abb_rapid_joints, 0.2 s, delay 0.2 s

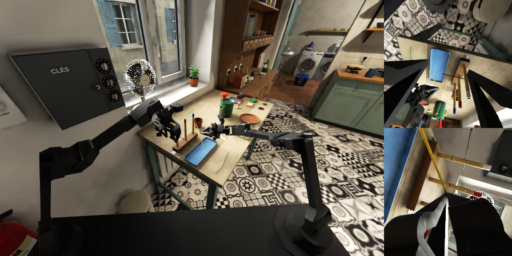R joints 22 33 84 93 48 -51, 568 -104 986, 30 91 -28, -39 38 84, 0. L joints 51 25 48 0 92 8, 392 67 1097, 17 -20 -96, 68 74 -4, 66. Camera -120 -5 1522, 81 -4 -59, -5 -100 0
T_ROB_R: MoveAbsJ [21.9,33.2,83.7,92.6,47.5,-51.1], vmax, fine, tool0;
T_ROB_R: g_MoveTo 0.4;
T_ROB_L: MoveAbsJ [50.6,25.2,47.9,-0.1,91.7,8.2], vmax, fine, tool0;
T_ROB_L: g_MoveTo 66.0;

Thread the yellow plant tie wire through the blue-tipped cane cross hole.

T_ROB_R: MoveAbsJ [21.9,34.0,82.3,91.9,47.5,-50.3], vmax, fine, tool0;
T_ROB_R: g_MoveTo 0.0;
